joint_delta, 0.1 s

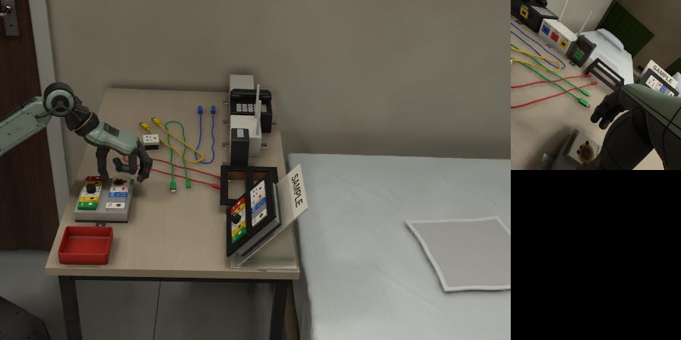R joints -53 -2 120 -14 -79 19, 390 366 68, 5 4 -100, 84 53 6, 73, tips 20 5 149, 31 97 150, 8 96 150, -14 48 80. Torso joints 618. Base. Camera 1308 -697 1013, -38 74 -55, 87 49 6

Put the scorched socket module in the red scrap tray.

R501506503506474495430t504555489i498474495m499475493r500500496 B500500500
